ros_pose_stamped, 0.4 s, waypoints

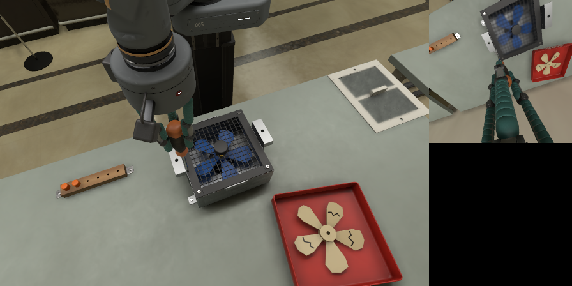R 555 -112 291, 1 0 -100, -53 85 -1, 31. Base. Camera 807 -63 687, -50 4 -86, 15 99 -4
pose: {position: {x: 0.5548, y: -0.1124, z: 0.2910}, orientation: {x: -0.274, y: 0.962, z: -0.003, w: 0.002}}
gripper: {position: 0.0307}
base: {forward: 0.0000, left: 0.0000, turn_left: 0.000}

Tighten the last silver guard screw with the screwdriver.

pose: {position: {x: 0.4834, y: -0.1446, z: 0.2916}, orientation: {x: -0.644, y: 0.765, z: 0.001, w: -0.003}}
gripper: {position: 0.0214}
